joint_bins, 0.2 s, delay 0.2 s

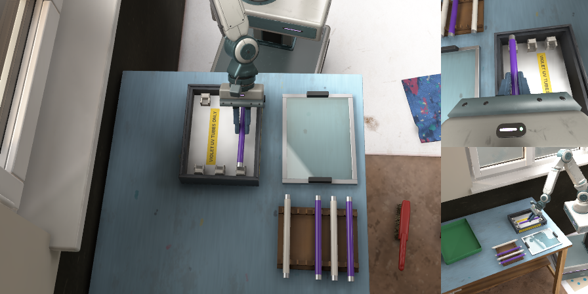R joints 31 28 46 132 50 -19 119, 559 87 69, 62 14 -78, 21 -98 -1, 15. Torso joints 437. Camera 1110 309 1381, -34 -18 -92, -28 95 -9

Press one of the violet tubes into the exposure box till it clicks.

130 139 131 131 116 115 133 23 128
